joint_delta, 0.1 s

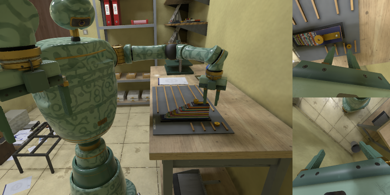R joints 135 67 -100 113 164 -135 99, 386 -334 283, 0 0 -100, 0 100 0, 110. L joints 98 38 -90 70 128 -113 -13, 585 285 120, -1 1 -100, 99 14 -1, 38. Torso joints 335. Base. Camera 753 -461 463, -53 75 -40, 82 56 -5

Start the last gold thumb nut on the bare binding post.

L509476460453504541730500 B500500500
